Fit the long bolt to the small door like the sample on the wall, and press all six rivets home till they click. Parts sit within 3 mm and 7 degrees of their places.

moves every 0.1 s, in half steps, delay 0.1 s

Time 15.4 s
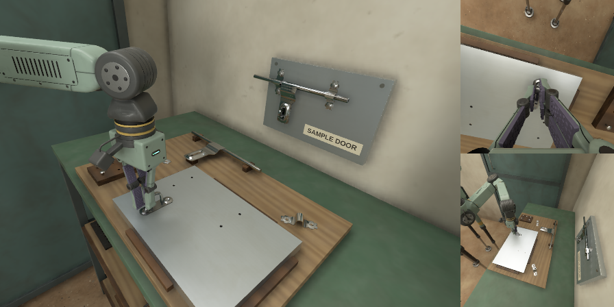C530 R461583348500600500415500553007e371523354

R500504503
R501502504
hold
R504504502
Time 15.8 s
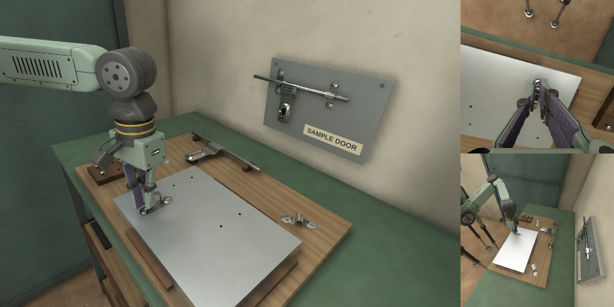C530 R461583349500600500415500553007e371523354

hold
R504502499
R504502495
hold
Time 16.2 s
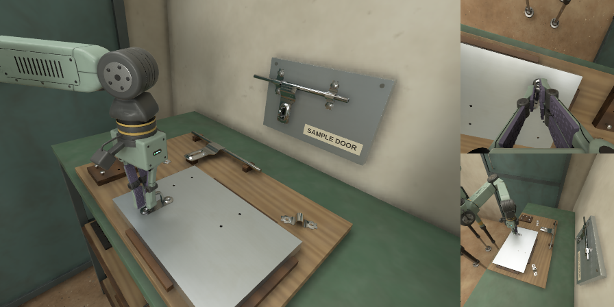C530 R461583349500600500415500553007e371523355

R499502496
R498504497
hold
hold
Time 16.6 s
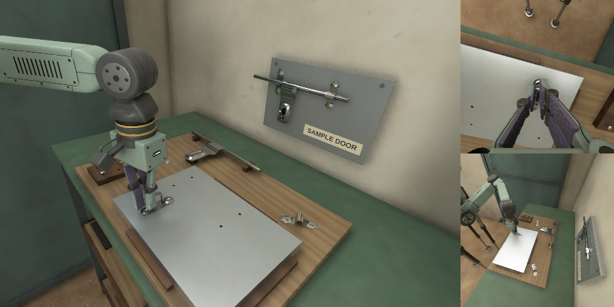C530 R461583348500600500415500553007e371523355

R500504500
R500502500500502500500
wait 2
R498504501
R496504501
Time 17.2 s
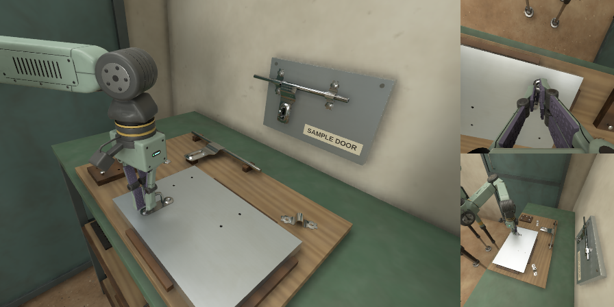C530 R461583348500600500416500554007e371523355

R493502500
R498502501
R504502502
hold
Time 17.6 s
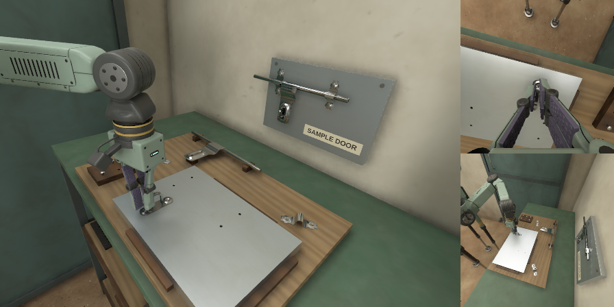C530 R461583348500600500416500554007e370523354

R502504499
hold
R500504500
R497504500
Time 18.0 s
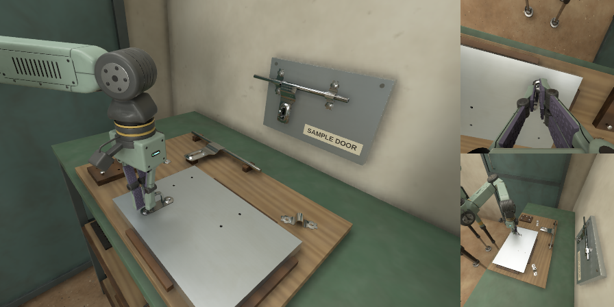C530 R461583348500600501416500554007e371523355

R496502501
R495502503
hold
R498504504
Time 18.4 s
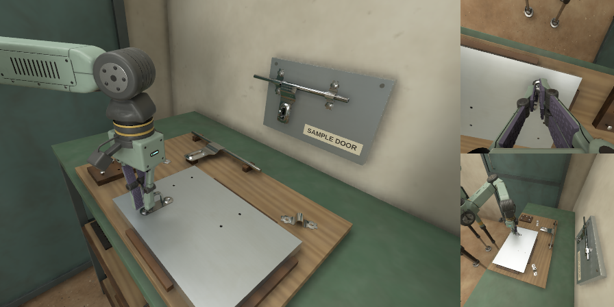C530 R460583348500600500416500554007e370524354

R501502504
R501502502
hold
hold
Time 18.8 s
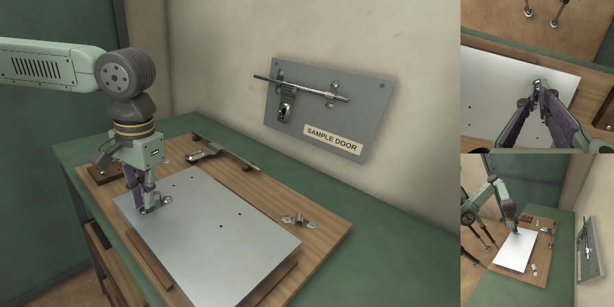C530 R460583349500600500416500554007e370524354

R499504498500502500500
hold
hold
R500504500
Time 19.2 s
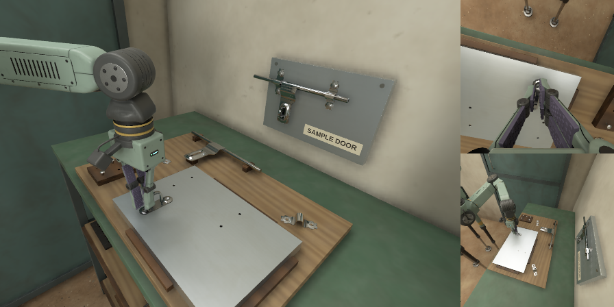C530 R460583349500600501416500555007e370524354

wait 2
R501504502
R504502502
hold
R504502502
R504504502
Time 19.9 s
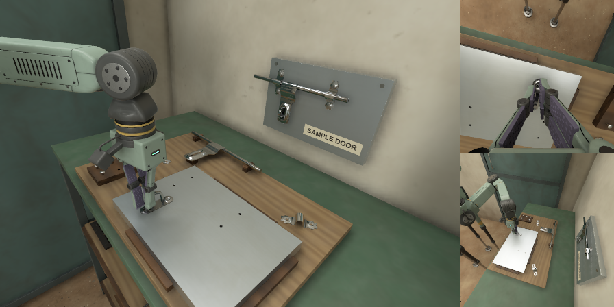C530 R461583349500600500416500555007e371524355

R506502501
R504502499
R503504498
R503502498
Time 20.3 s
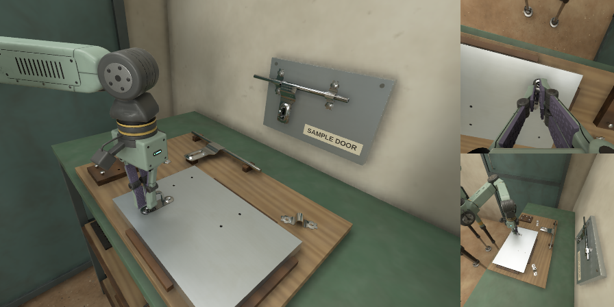C530 R462583349500600500416500555007e371524355

R502502496
R499502498
hold
R498504501
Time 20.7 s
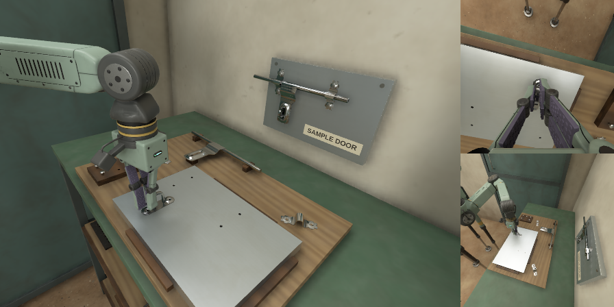C530 R462583348500600500416500555007e372524355

hold
R498506501
R498504501
R500504500
hold
R500502500
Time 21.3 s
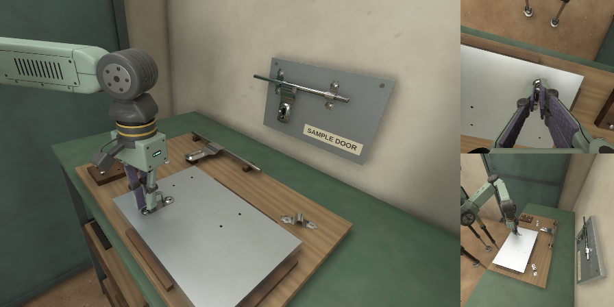C530 R462583349500600500416500555006e371524355

hold
R502502499
R500502497
R499504496
R499502496
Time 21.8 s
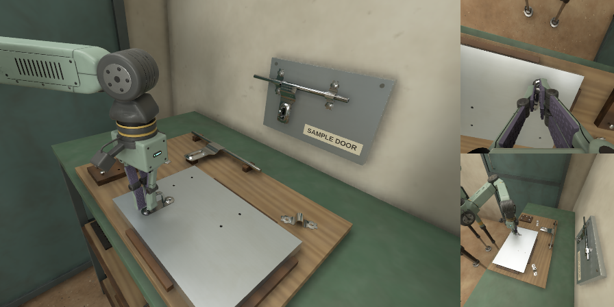C530 R462583348500600501416500555006e372524355

R498502497
R498502497
R496504498
hold
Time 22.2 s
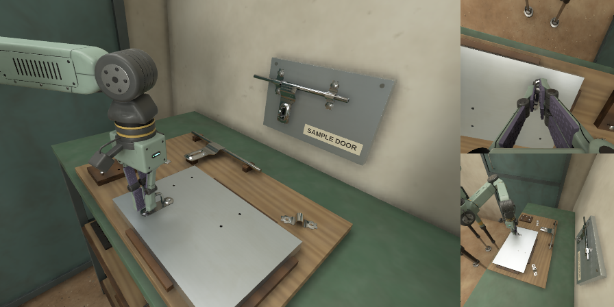C530 R461583348500600501416500555006e371524355

R496502501
R494502499
R494504499
R497502502
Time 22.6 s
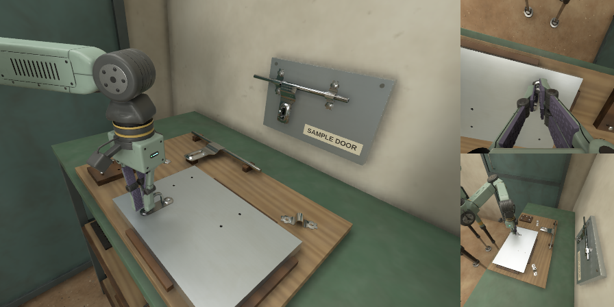C530 R461583348500600500416500555007e370524355

R501500502
R502500499
R502502499
R500504500
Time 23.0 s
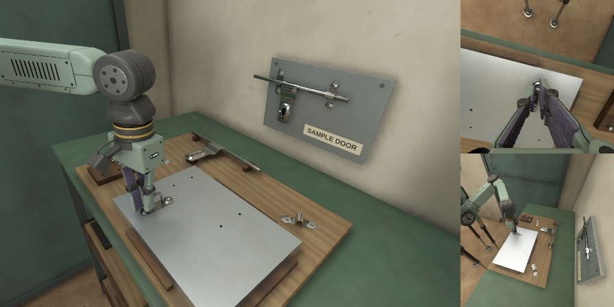C530 R460584348500600500416500555007e370524355

hold
R500504500
hold
R500506500
R500506500500502500500
R500504500
hold
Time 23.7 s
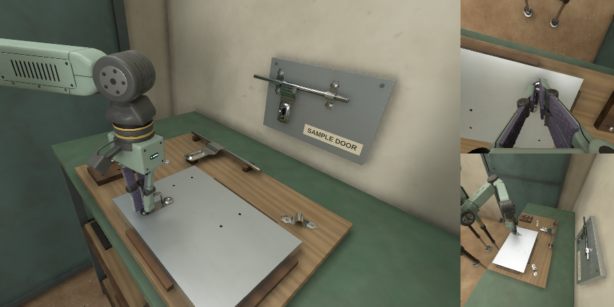C530 R461584348500600501417500555006e370524355

R500502500
hold
R499502498
hold
R498504501
R501504504
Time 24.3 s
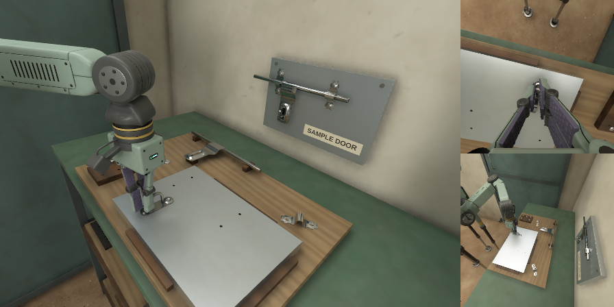C530 R460584347500600501417500556006e370524355

hold
R502502503
R503502500500500500500
R504502499
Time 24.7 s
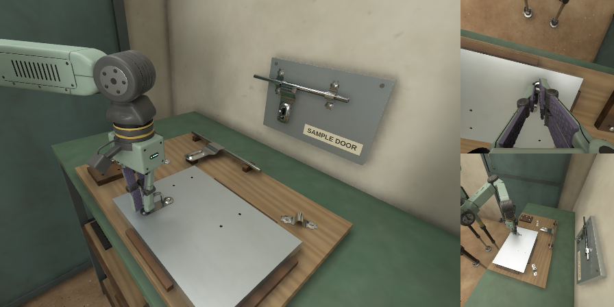C530 R461584348500600500417500555006e371524355

R503504498
R499502496
hold
R499502496
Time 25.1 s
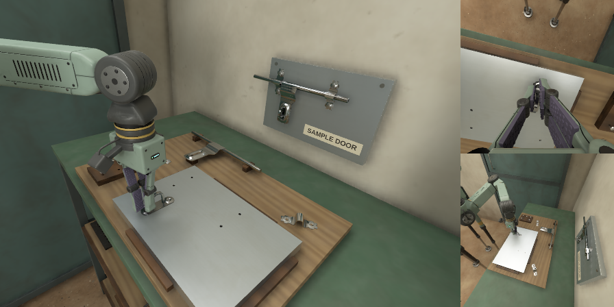C530 R461584348500600500417500555006e371524355

R498504497
R494504499
R496502501
R497502502
